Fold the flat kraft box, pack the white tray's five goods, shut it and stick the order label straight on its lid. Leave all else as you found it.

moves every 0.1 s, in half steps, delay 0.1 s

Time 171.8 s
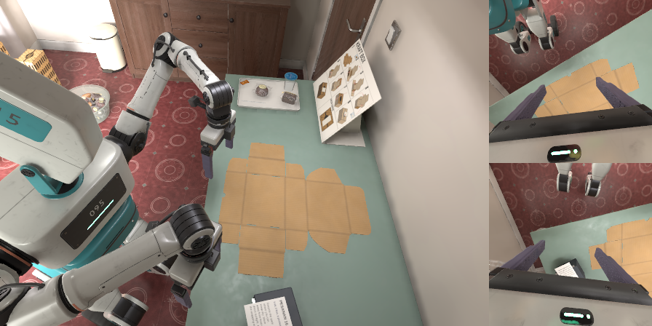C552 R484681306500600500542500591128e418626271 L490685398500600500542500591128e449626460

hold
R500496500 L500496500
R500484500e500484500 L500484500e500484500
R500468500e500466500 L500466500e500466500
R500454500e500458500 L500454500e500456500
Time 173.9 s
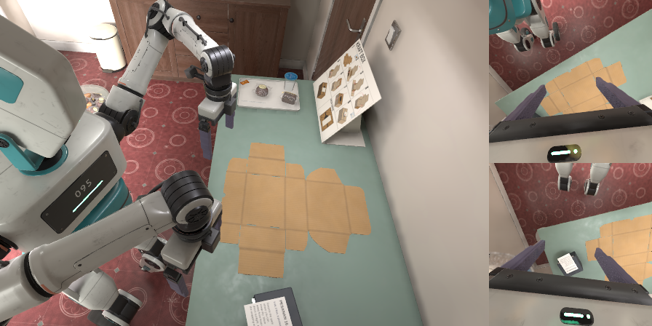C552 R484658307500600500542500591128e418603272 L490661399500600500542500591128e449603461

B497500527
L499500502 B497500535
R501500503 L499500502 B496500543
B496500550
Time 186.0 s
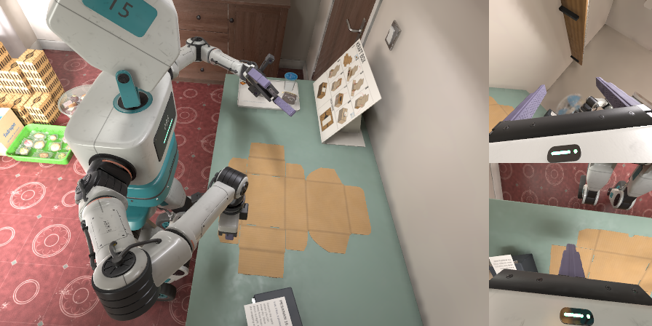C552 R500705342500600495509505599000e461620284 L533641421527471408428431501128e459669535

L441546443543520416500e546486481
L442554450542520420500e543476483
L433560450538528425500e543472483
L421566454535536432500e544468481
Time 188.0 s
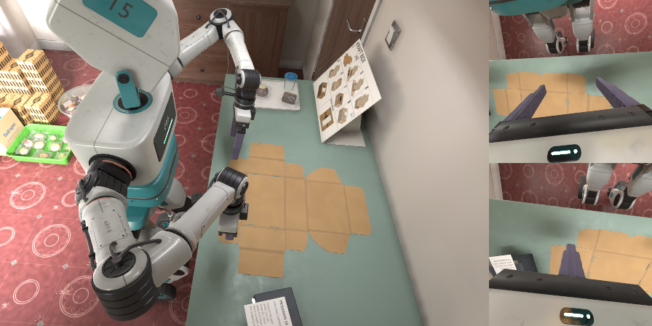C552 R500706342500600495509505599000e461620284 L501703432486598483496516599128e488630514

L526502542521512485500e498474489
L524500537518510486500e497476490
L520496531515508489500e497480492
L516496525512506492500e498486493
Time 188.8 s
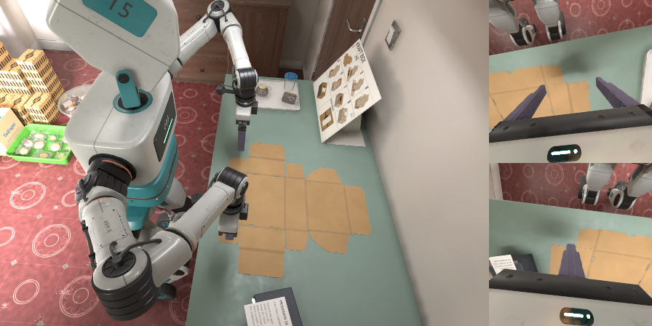C552 R500706342500600495509505599000e461620284 L509703445501600505509495599128e486622512

R501514498 L500510500500500500473
R503528499 L498520499499500502460
R502534501498500499500 L500524500499500502460
R501532503 L500524500500500500460
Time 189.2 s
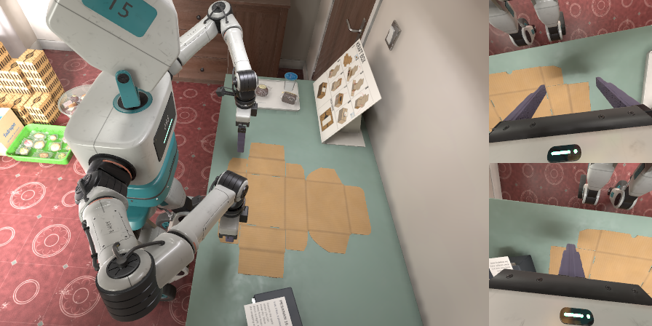C552 R500710342500600495509505599000e462621284 L509706445500600505509495599126e487623512

R499532502e511520498 L498524499500500500460
R500532500 L500524500500500500460
R500532500 L500524500500500500460
R501532503 L500524500500500500460
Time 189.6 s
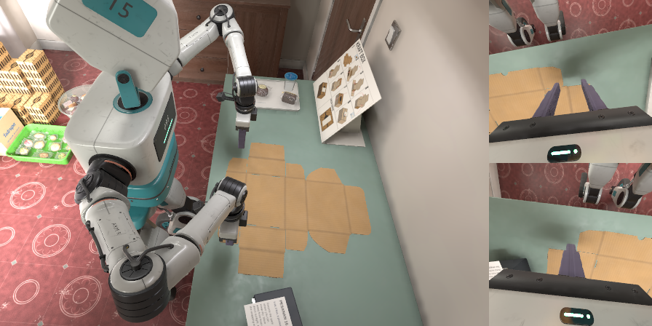C552 R500717342500600494509506599000e465624284 L509711445500600505509495599044e488625511

R499532502e513522501 L501528498500500500465
R500532500 L501538498
R500532500 L501558498e515518489
R501532503500500500500e511522500 L499574497
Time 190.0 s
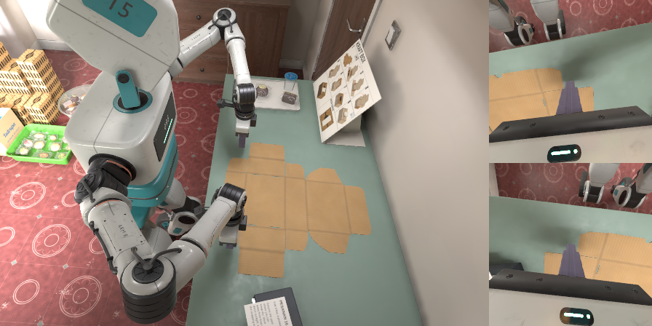C552 R500724342500600494509506599000e467628285 L509719444500600505509495599000e491628510

R501528503e510528497 L499558497
R500522500e504522495 L500534500
R500520500e503516497 L500520500
R500520500 L500518500
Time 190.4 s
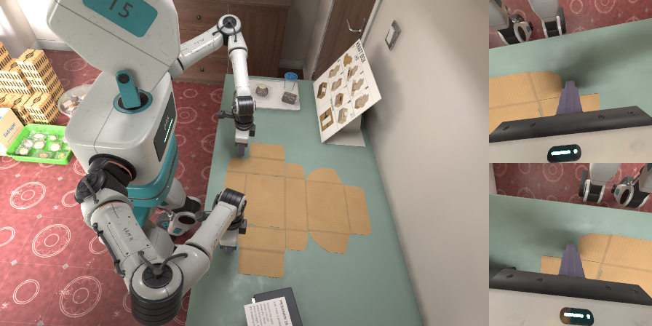C552 R500730343500600494509506599000e469633285 L509730444500600505509495599000e494633508

L500516500
hold
R500516500
hold
R502514501 L501514498
R501510509 L499510491
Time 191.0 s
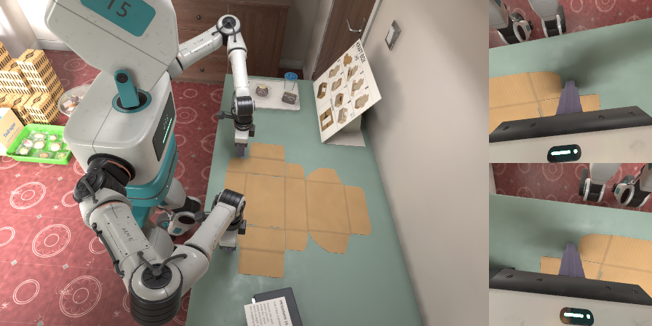C552 R500730343500600494509506599000e469634284 L509730444501600505509495599000e494633508

R502506518 L498506482
R504504529 L498504471
R504504529 L496504471
R503504520 L498504478
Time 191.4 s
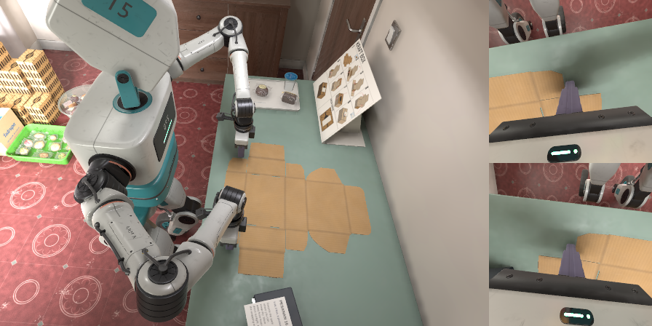C552 R500730345499600493509507599000e472634287 L509730442500600506508494599000e496633505

hold
R502498518 L498498482
R502492516 L498492482
R502484516 L499484480
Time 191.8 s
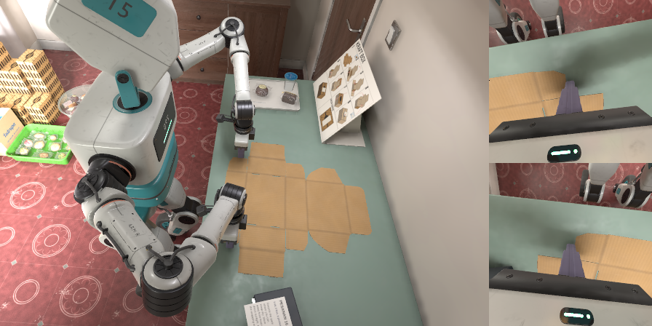C552 R500730346499600491509509599000e474634288 L509730441500600508508492599000e497633503

R502478518 L497478480
R503478520 L498476478
R502478522 L498478478
R501486513 L498486489
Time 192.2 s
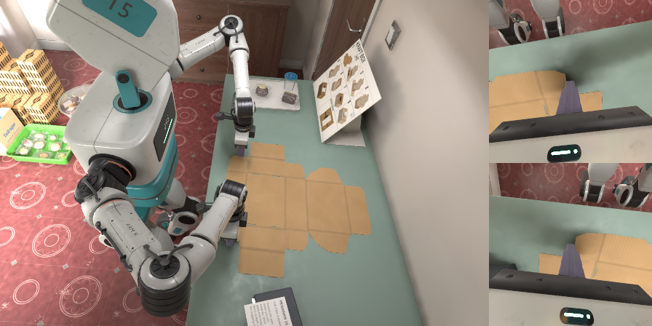C552 R501726347499600492509508599000e473632288 L509726440500600507509493599000e496631503

hold
hold
hold
R497502490500504500500 L509500527500502500500
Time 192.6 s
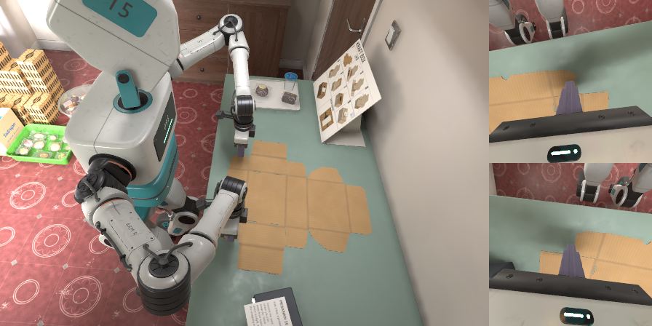C552 R501724349500600494509506599000e473631288 L509724438500600505509495599000e496630504

R496508483500506500500 L517502550500504500500
R496518488 L514516546500504500500
R498528495 L510532530e491512518
R501530498e509508505 L505536515500502500500e500510504
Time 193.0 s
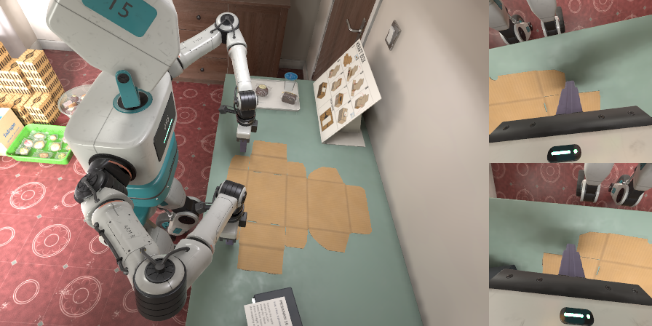C552 R500726346500600494512506599000e471633286 L511726446500600505511495599000e492632510

R500526500 L502528505
R500516500 L502514501
L500512500
hold
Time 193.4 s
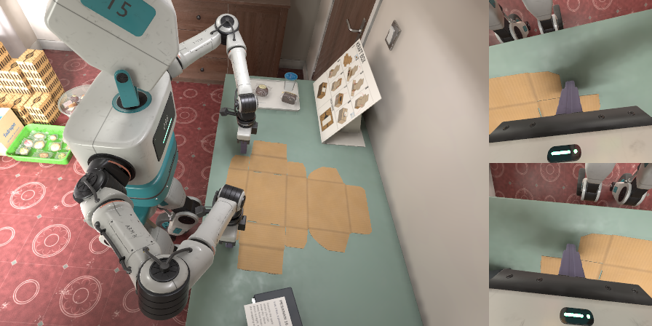C552 R500730346500600494512506599000e472634287 L512730448501600505512495599000e492634511

hold
R500508511 L499508491
R502506522 L499506480
R503506531 L497506469
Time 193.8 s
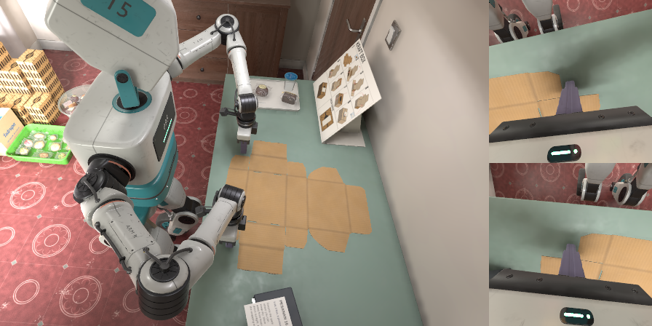C552 R500730346500600493512507599000e473634287 L512730448500600506512494599000e492634510

R504506529 L497506469
R502506522 L496506477
hold
hold
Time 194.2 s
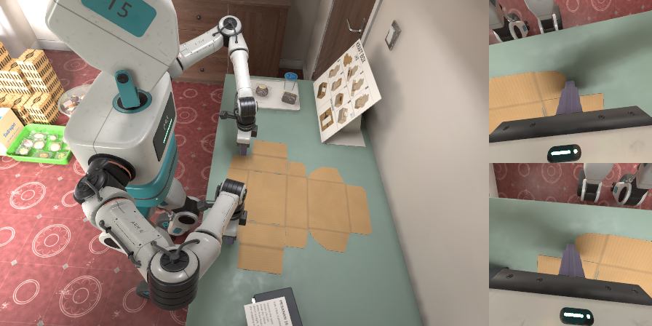C552 R500730349499600491512509599000e476633291 L511730445501600508511492599000e495633507

hold
hold
R502502507 L498498489
R502494507 L499492491
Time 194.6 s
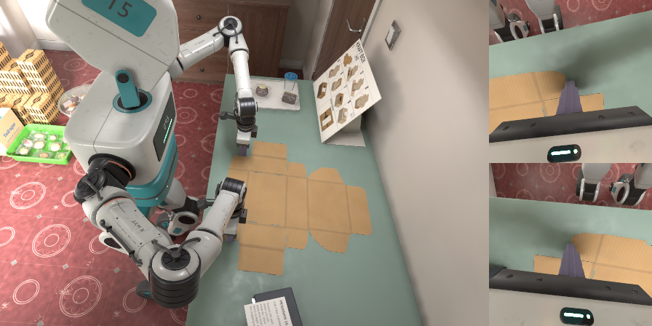C552 R501730351499600492512508599000e477633291 L511730444501600507512493599000e495633506

R500488504 L500484489
R499482502 L500480496
R500478504 L499478497
R500478504 L500478496
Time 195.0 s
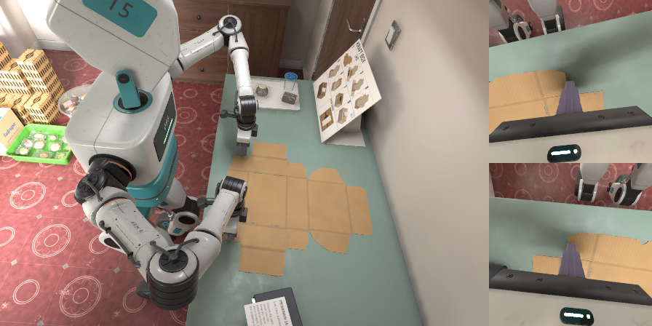C552 R501727352500600494512506599000e476633290 L511727442500600505512495599000e495632507

R499486502 L500486496
hold
hold
hold
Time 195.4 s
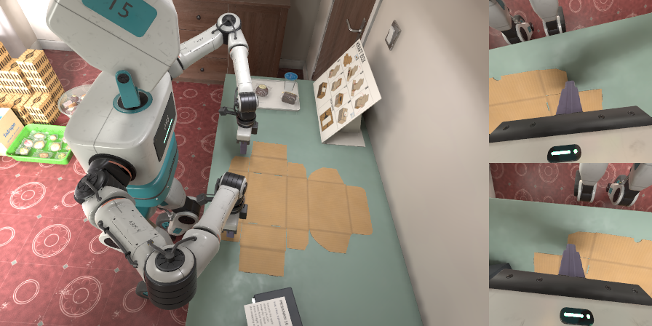C552 R501724352500600494512506599000e475631290 L511724442500600505512495599000e494631507

hold
R502500479 L502504511
R502504462e473502475 L503510520500498500500
R501518470500498500500e483506483 L501520513
R503532486e500512496 L500528504
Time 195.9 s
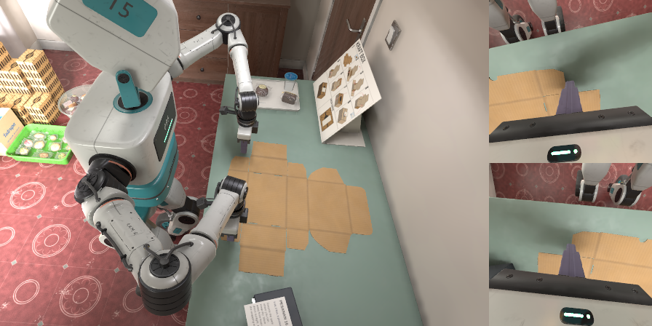C552 R501725348499600494512506599000e472632287 L511725444500600505511495599000e493632509

R502532494 L500528500
R500524500 L499522497
R499512502 L500512500
hold
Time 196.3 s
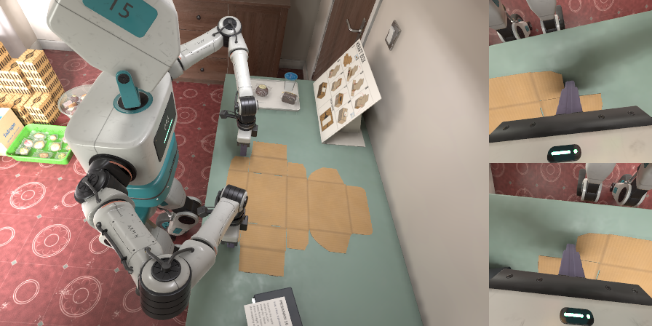C552 R501730346500600494511506599000e473634287 L511730444500600505511495599000e494634508

hold
R499506502 L501506498
R500504504 L500504496
R502502507 L501502492
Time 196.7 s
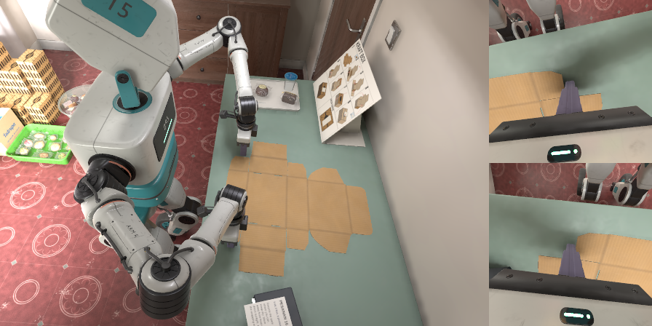C552 R501730346500600494511506599000e473634287 L511730444500600505511495599000e494634508

R500502511 L500502489500500500500
R500502511 L500502489
R500502511 L500502489
R502502511 L498502489
